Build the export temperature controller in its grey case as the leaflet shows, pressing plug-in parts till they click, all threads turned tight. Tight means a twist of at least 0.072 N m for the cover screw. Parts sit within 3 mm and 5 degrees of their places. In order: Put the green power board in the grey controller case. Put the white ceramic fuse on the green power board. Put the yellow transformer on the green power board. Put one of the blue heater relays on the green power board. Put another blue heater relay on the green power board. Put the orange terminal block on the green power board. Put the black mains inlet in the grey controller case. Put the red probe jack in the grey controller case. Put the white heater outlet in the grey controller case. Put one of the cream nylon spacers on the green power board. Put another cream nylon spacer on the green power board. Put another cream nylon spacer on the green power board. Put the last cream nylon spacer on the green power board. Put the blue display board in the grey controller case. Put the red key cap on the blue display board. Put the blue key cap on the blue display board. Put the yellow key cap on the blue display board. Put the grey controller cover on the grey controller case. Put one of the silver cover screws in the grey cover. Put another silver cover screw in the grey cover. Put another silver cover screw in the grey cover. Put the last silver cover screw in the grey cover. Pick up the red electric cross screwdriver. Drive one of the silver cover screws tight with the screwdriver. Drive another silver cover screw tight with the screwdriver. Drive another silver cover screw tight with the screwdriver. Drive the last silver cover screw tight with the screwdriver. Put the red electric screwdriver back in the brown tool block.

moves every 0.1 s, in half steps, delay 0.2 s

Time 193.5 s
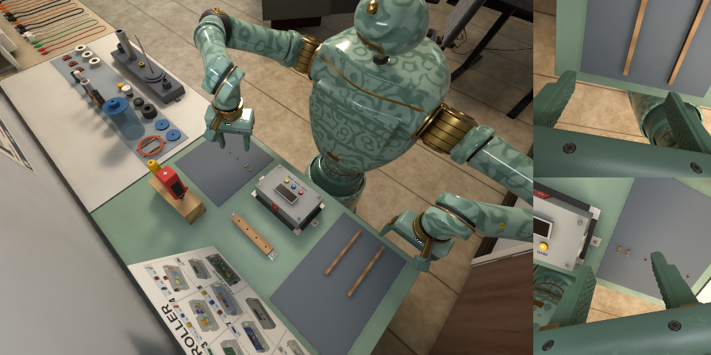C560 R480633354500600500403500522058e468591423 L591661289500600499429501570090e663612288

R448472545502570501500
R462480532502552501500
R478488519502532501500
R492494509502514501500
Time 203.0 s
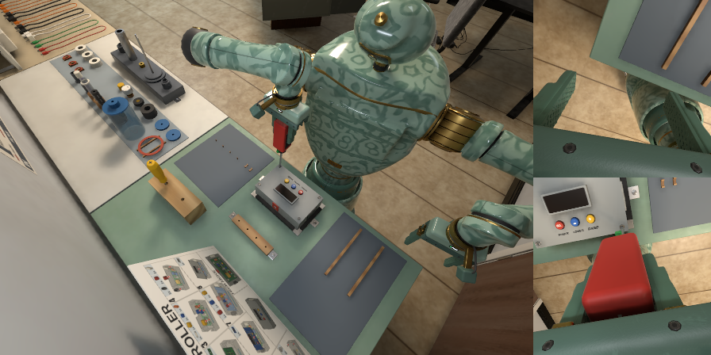C560 R515633361500600499427500568042e459594404 L608661285500600499417501556090e679612298

R499514501
hold
hold
hold
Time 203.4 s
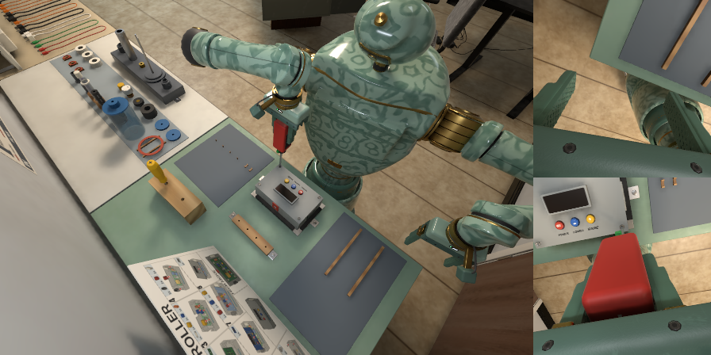C560 R515633361500600499427500568042e459594404 L608661285500600499417501556090e679612298

hold
hold
hold
R499512499
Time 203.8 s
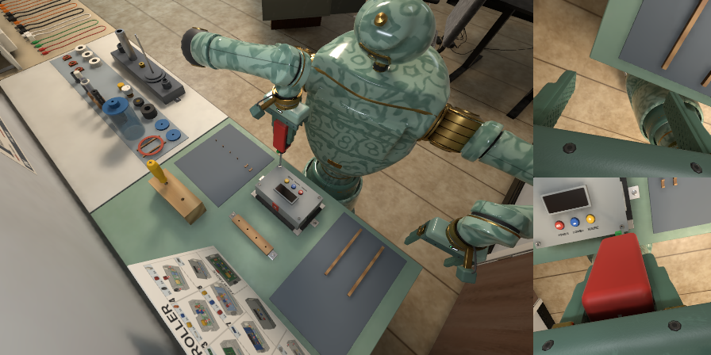C560 R515633361500600499427500568042e459594404 L608661285500600499417501556090e679612298

hold
R500512500
R499512501
hold
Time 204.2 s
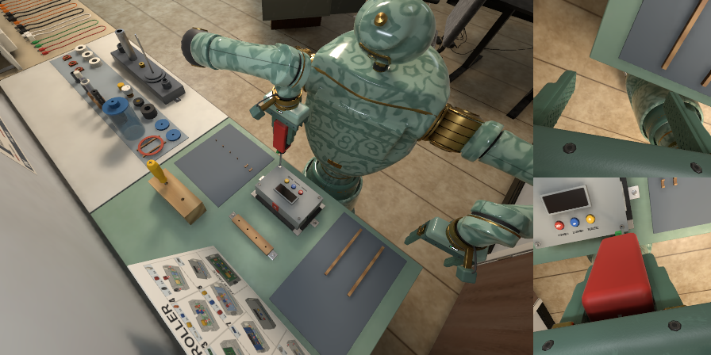C560 R515634361500600500427500568042e459594404 L608661285500600499417501556090e679612298

hold
R500512500
R500512500
hold
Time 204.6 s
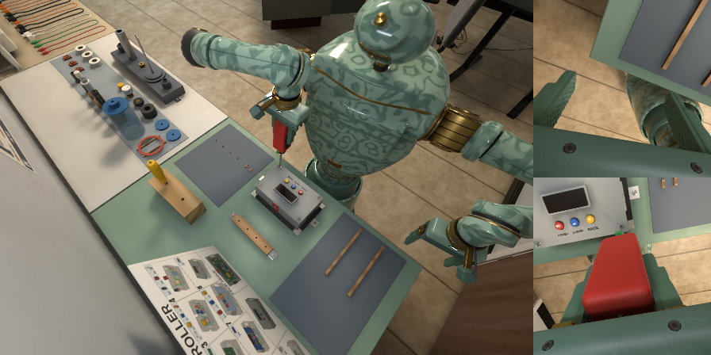C560 R515634361500600499426501568042e459594404 L608661285500600499417501556090e679612298

hold
hold
hold
hold
